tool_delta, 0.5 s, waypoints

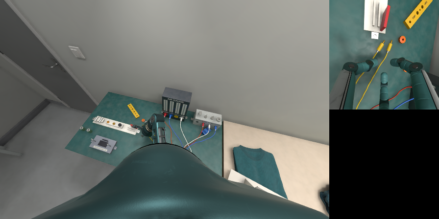R -127 777 333, -18 91 38, 65 -18 74, 35, tips 0 -26 152, 22 13 152, -22 13 152. Base. Camera 1651, 0 83 55, 100 0 0

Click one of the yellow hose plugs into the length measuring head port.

R536510539515521448501t500500500i500500500m500500500
